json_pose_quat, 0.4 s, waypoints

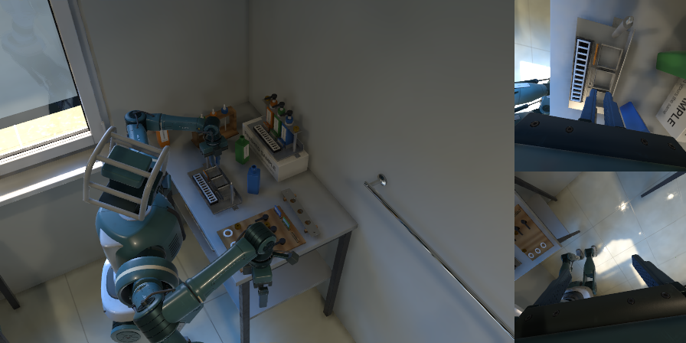R 361 -316 472, 0 0 -100, 0 -100 0, 110. L 309 491 146, 0 0 -100, 94 34 0, 14. Base. Camera 230 -1006 1640, 12 68 -72, 99 -16 1
{"right": {"position": [0.361, -0.316, 0.472], "rotation": [0.000, 1.000, 0.000, 0.000], "gripper": 0.110}, "left": {"position": [0.309, 0.491, 0.146], "rotation": [0.002, 0.573, 0.820, -0.001], "gripper": 0.014}, "base": [0.000, 0.000, 0.000]}

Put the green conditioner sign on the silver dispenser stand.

{"right": {"position": [0.362, -0.316, 0.472]}, "left": {"position": [0.419, 0.375, 0.159], "rotation": [0.001, 0.574, 0.819, -0.002], "gripper": 0.018}}
